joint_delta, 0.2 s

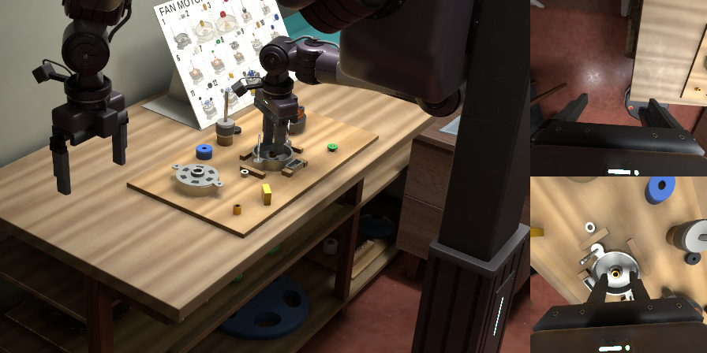R joints -2 0 -1 90 -10 -88 -52, 440 -208 51, 0 0 -100, 89 -45 0, 38. L joints -38 128 8 115 -46 12 136, 401 369 251, 0 0 -100, 0 -100 0, 110. Torso joints 851. Base. Camera -479 1218 953, 47 -72 -50, -82 -57 6

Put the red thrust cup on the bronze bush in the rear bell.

R542495532488484469474500 L499501501499500500500500 B500500500
